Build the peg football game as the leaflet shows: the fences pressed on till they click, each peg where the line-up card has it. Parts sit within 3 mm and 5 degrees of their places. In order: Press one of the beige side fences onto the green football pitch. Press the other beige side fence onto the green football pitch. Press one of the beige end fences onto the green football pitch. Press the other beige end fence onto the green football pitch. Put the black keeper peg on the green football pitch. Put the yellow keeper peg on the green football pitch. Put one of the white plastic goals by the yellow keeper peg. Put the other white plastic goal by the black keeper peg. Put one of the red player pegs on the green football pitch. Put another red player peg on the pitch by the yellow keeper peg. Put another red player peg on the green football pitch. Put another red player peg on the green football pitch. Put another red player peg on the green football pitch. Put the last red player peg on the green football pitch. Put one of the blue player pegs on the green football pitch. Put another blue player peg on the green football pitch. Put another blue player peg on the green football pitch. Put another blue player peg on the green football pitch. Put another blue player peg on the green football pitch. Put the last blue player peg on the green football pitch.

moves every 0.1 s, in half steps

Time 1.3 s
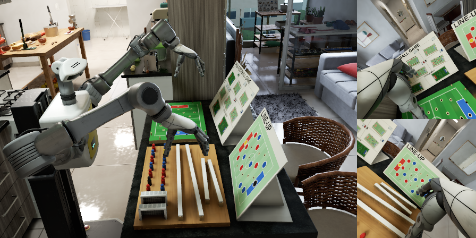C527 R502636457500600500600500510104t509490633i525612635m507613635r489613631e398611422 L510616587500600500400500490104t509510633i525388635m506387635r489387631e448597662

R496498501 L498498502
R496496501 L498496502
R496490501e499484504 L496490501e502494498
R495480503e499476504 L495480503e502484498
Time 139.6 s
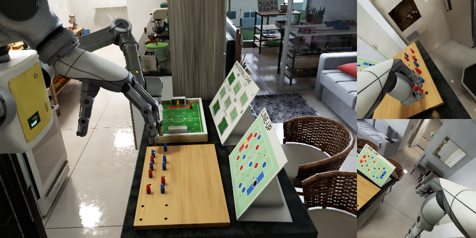C527 R472566370500600500600500499104t509490633i525612635m507613635r489613631e365541346 L470666532500600499488501599007t516463634i526440636m506440635r490457565e428569620

L514442579500478500500t500494498m500502499r500499498
L521464596500474502500
L525482605502470502500
L527490606502470500500t500494498r500499499e447490528
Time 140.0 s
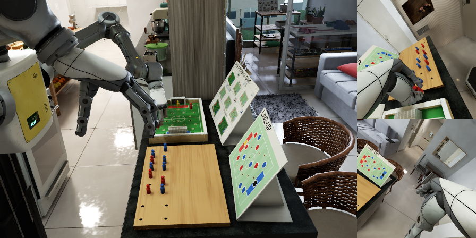C527 R472566370500600500600500499104t509490633i525612635m507613635r489613631e365541346 L474657551500600499469501595007t516463634i526440636m506440635r489456563e414563629

L525496603500470500500t500494498e452488523
L525498603500470500500t500494498r499499499
L525498605502470500500t500494499
L523498605502470500500t500494499
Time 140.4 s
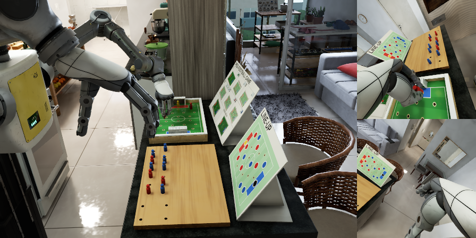C527 R472566370500600500600500499104t509490633i525612635m507613635r489613631e365541346 L480656574500600499448501585007t516463634i526440636m506440635r489455562e403562635

L525498605502470498500t500494499
L525498605502468500500t500494498
L525498603500468500500t499494498
L525498603500470498500t499494498e489498504
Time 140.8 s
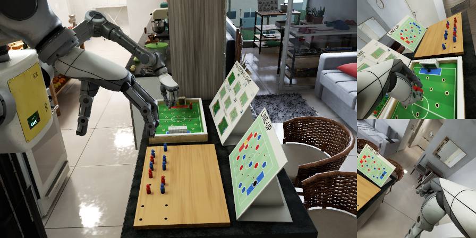C527 R472566371500600500600500499104t509490633i525612635m507613635r489613631e365541346 L486656598500600499429501571007t516463634i526440636m506439635r489454562e396562637

L523500603502470498500t499494498
L523504603502470500500t499494498
L524516601502470500500t499494498
L523526597502472498500t499494499
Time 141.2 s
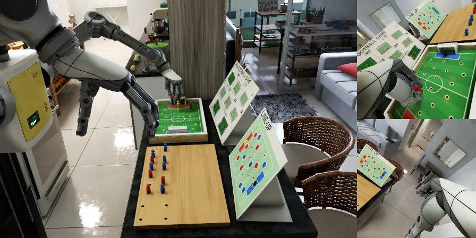C527 R472566371500600500600500499104t509490633i525612635m507613635r489613631e365541346 L491658620500600499415500553007t516463634i526440636m506439635r489454562e396564638

L517538575502478498500t499494499
L512548551502486500500t499494498e532524492
L505548526502492500500t499494498
L501540506t499494498
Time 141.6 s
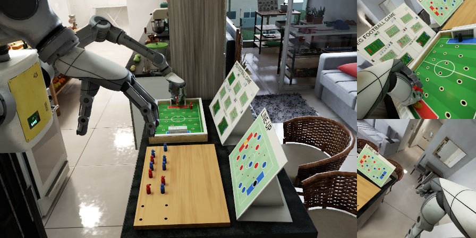C527 R472566371500600500600500499104t509490633i525612635m507613635r489613631e365541346 L495668633500600499409500542007t516463634i526440636m506439635r489454562e400569637

L498524500t499494498
Lt499494498
L496498499500500498500t499494498
Lt498494499
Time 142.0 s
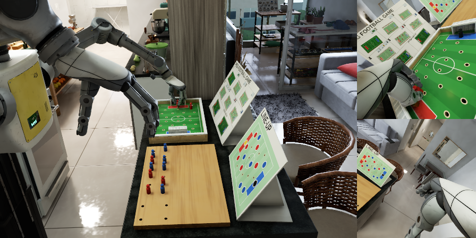C527 R472566371500600500600500499104t509490633i525612635m507613635r489613631e365541346 L495671633500600500409500542007t516463634i526440636m506439635r489454562e401571637

Lt498494499
L498498498t498494499
Lt498494498
L498500498t498494498
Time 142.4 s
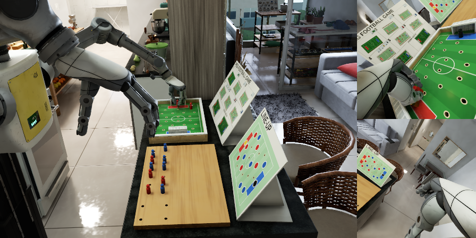C527 R472566371500600500600500499104t509490633i525612635m507613635r489613631e365541346 L495671633500600500409500542007t516463634i526440636m506439635r489454562e401571637

L501502496t498494498
L501506496t498494498
L498512498t498494498
L498516500t498494498
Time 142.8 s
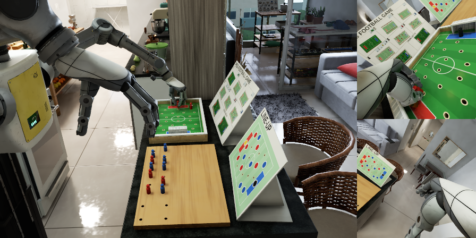C527 R472566371500600500600500499104t509490633i525612635m507613635r489613631e365541346 L495673633500600500409500542007t516463634i526440636m506440635r489454562e402572637

L498520500t498494498
L496516499t498494498
L498506500t498494499
Lt498494498
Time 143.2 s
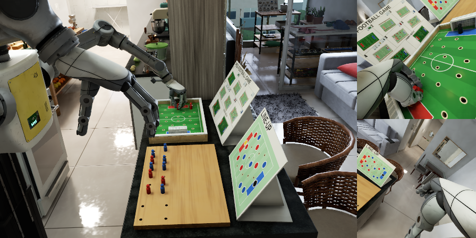C527 R472566371500600500600500499104t509490633i525612635m507613635r489613631e365541346 L495676633500600500409500542007t516463634i526440636m506440635r489454562e403574637

Lt498493498
L498500500t498493498
Lt497494498
Lt498495499i500503499
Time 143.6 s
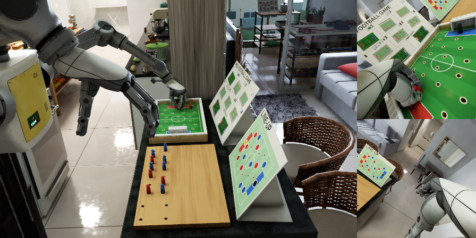C527 R472566371500600500600500499104t509490633i525612635m507613635r489613631e365541346 L495676632500600500409500542007t516463634i526440635m506440635r489454562e403574637

Lt499498500i500501500m500501500
Lt500501500i500499500m500499500
hold
Li500499500m500499500
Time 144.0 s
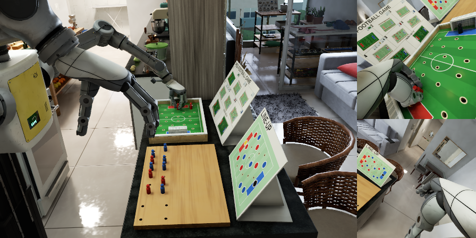C527 R472566371500600500600500499104t509490633i525612635m507613635r489613631e365541346 L495676632500600500409500542010t516465634i526439636m506439635r488454562e403574637

Lt500501500i500499500m500498500
Lt500503500i500497500m500497500
Lt499506500i500492500m500492500r500501503
Lt499504500r500501505
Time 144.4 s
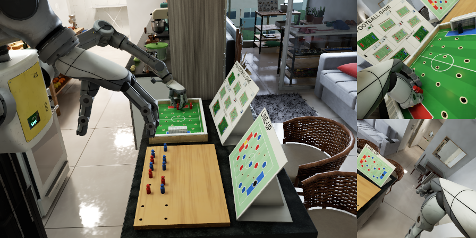C527 R472566371500600500600500499104t509490633i525612635m507613635r489613631e365541346 L495677633500600500409500542020t515469634i526433636m506433635r489455564e403574637

Lt500501500r501501506
L498492500t500499500r501501505
L498468498r500501504
L495442493500502500500
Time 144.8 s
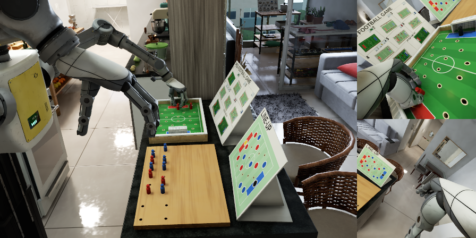C527 R472566371500600500600500499104t509490633i525612635m507613635r489613631e365541346 L495672632500600500409500542022t515469634i526431636m506430635r489457571e402572637

L490430469500514500500r500500501
L485434444500524500500e486466499
L483454427500532500500
L483472417500536500500
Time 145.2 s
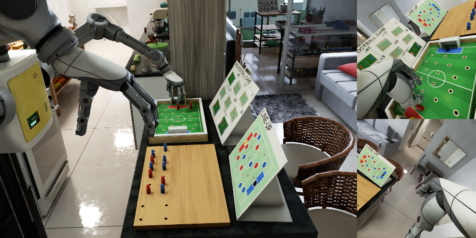C527 R472566371500600500600500499104t509490633i525612635m507613635r489613631e365541346 L492660620501600500419501558022t515469634i526431636m506430635r489457571e398565637

L481486416500536502500
L480492418500536502500
L481496416498536502500
L479498414498536502500e526506491
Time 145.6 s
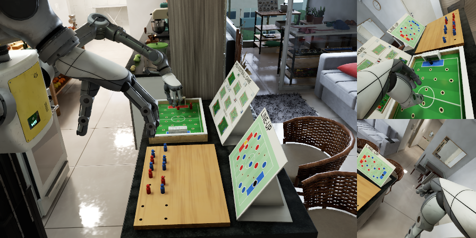C527 R472566371500600500600500499104t509490633i525612635m507613635r489613631e365541346 L489659602500600500437500578022t515469634i526431636m506430635r489457571e399566637

L479498416498536500500e529504490
L480498418500536500500e531504488
L480498418500536500500e538508485
L480498418498536502500
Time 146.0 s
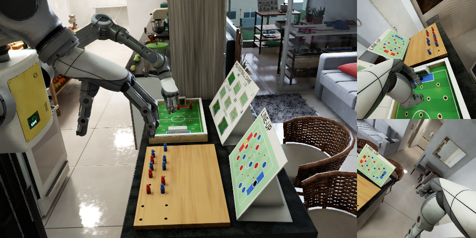C527 R472566371500600500600500499104t509490633i525612635m507613635r489613631e365541346 L485659584500600500461500592022t515469634i526431636m506430635r489457571e405566635

L480498418498536502500
L480498418500536500500
L480498418500536500500
L480498418500534500500e548508473
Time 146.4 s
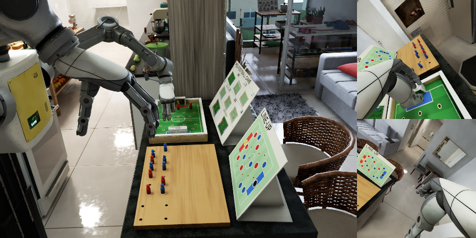C527 R472566371500600500600500499104t509490633i525612635m507613635r489613631e365541346 L481659566500600500488500599022t515469634i526431636m506430635r489457571e413568631

L480500418498534500500e551508470
L480498420498536500500e552512468
L480498420500536502500e555512462
L480498420500536502500e558512457
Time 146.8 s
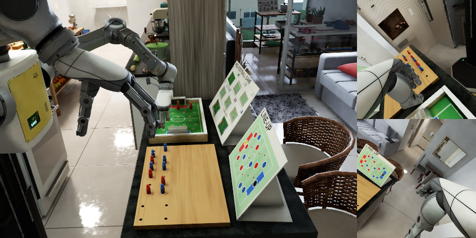C527 R472566370500600500600500499104t509490633i525612635m507613635r489613631e365541346 L477659547500600500515500599022t515469634i526431636m506430635r489457571e424570624

L480498420500536500500
L480498418500534500500
L480500420500534500500
L480502420498536500500e555516444
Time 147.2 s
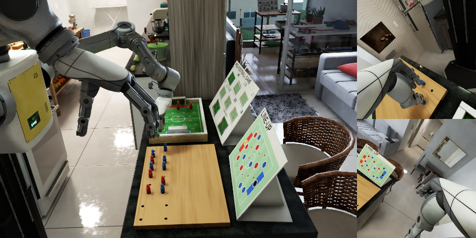C527 R472566370500600500600500499104t509490633i525612635m507613635r489613631e365541346 L473659529500600501541499591022t515469634i526431636m506430635r489457571e435573614

L480502420498536500500e556514436
L479504422500534500500e555520432
L481510426500532500500e548524435
L485516436498528500500e542522437
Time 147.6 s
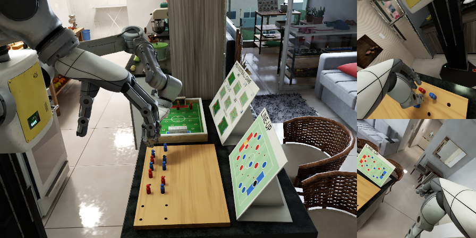C527 R472566370500600500600500499104t509490633i525612635m507613635r489613631e365541346 L470661512500600500563500577022t515469634i526431636m506430635r489457571e447576600

L487522452498522500500
L490524471500514500500
L492514488
hold
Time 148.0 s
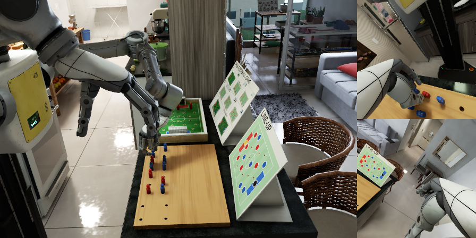C527 R472566370500600500600500499104t509490633i525612635m507613635r489613631e365541346 L469665506500600501570500572022t515469634i526431636m506430635r489457571e452580592

L497498504
hold
L498502502
L499518504498502500500
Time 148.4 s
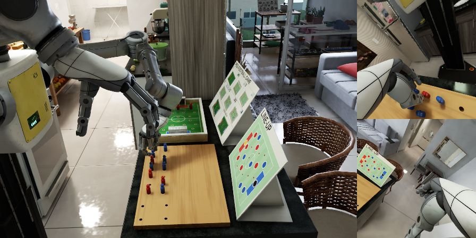C527 R472566370500600500600500499104t509490633i525612635m507613635r489613631e365541346 L469666506500600500570500571022t515469634i526431636m506430635r489457571e452580592

L498536508
L499544506
L499540504
L497528504e504516491
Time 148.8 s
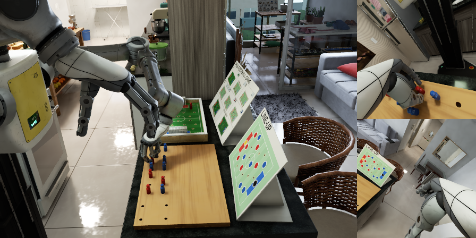C527 R472566370500600500600500499104t509490633i525612635m507613635r489613631e365541346 L469675507500600500570501571022t515469634i526431636m506430635r489457571e452587592

L496518501
hold
L497502504
hold
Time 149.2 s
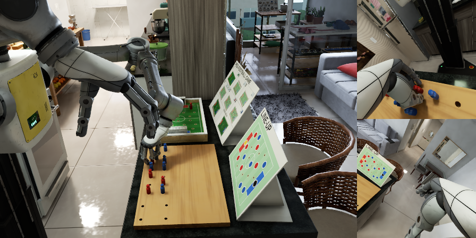C527 R472566370500600500600500499104t509490633i525612635m507613635r489613631e365541345 L469677507500600500570500571022t515469634i526431636m506430635r489457571e452587591

hold
L498498502
hold
Lt501496500i500505500m500503500
Lt501495500i500506500m500505500
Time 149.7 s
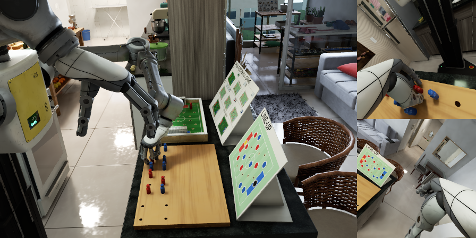C527 R472566370500600500600500499104t509490633i525612635m507613635r489613631e365541346 L469677507500600500570500571020t516468634i526432636m506431635r489457571e452587591

Lt501495500i500506500m500505500
Lt501496500i500506500m500505500
Lt501496500i500506500m500505500
Lt500501500i499502499m500505500
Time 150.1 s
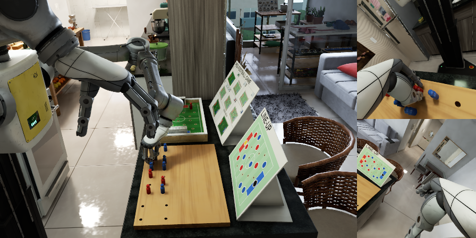C527 R472566370500600500600500499104t509490633i525612635m507613635r489613631e365541346 L469677507500600500570500571009t516463635i527439636m506438636r489457571e452587591

Lt500501500m500505500
Lt501494499i499505499m500501499
Lt501491498r500500497
Lt501492498
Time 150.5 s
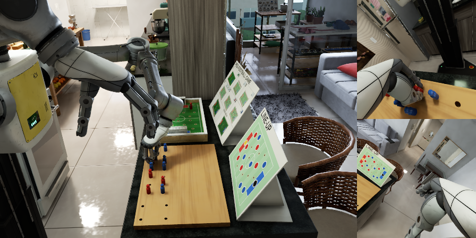C527 R472566370500600500600500499104t509490633i525612635m507613635r489613631e365541346 L469677507500600500570500571007t516463635i526440636m506439635r489457570e452587591

L497482504t501493498m500501499r500500497
L497452504t500494498i499505498r500500497
L498430518500494500500t500494498m500502499e490454520
L501422543500484500500t500494498r500499498
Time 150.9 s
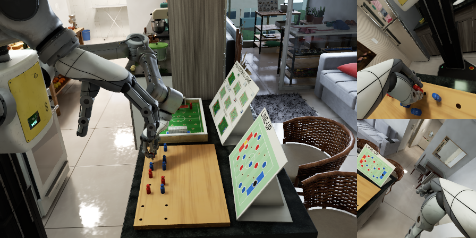C527 R472566370500600500600500499104t509490633i525612635m507613635r489613631e365541346 L469668508500600500569500572007t516462634i527440636m506439635r489456566e451581594

L502432570500476500500t500493498i498505498m500502499r500499498
L503454593500468500500t500492498m500503499r500499498
L505476605500464500500t500492498i498506498r500499498e434470580
L506488608500464502500t500493498r500499498e434478572
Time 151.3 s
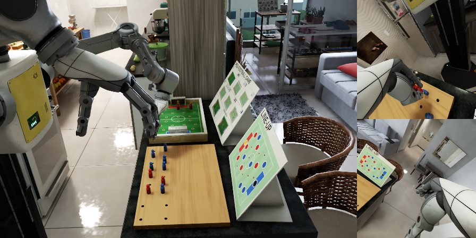C527 R472566371500600500600500499104t509490633i525612635m507613635r489613631e365541346 L470657527501600500551500586006t516462634i526440636m506439635r489455564e438572611

L505492603500464502500t500493498m500502499e431484567
L505496601500462500500e430490561
L505500601502464500500e432490553
L505500603502464500500e433488545
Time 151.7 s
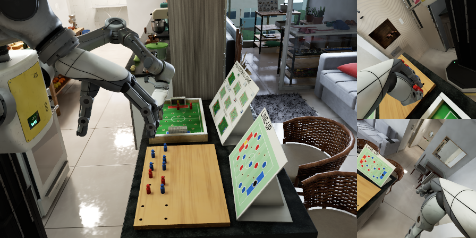C527 R472566370500600500600500499104t509490633i525612635m507613635r489613631e365541346 L472656549501600500525500597006t516462634i526440636m506439635r489454562e422569625

L505498603500464500500t500492498e435486539
L505498605500464500500t500492498e435488536
L505498603502464500500t500492498e441492530
L505498603502462500500t500492498e444490525
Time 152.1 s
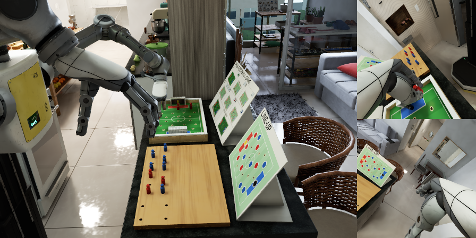C527 R472566371500600500600500499104t509490633i525612635m507613635r489613631e365541346 L473656572500600500497500600006t516462634i526440636m506439635r489454562e407566634

L505500601500464500500t500493498e449490520
L503500601500464500500t500493498e454494517
L503498601502464500500t500492498e456490513
L505498601502464498500t500492498
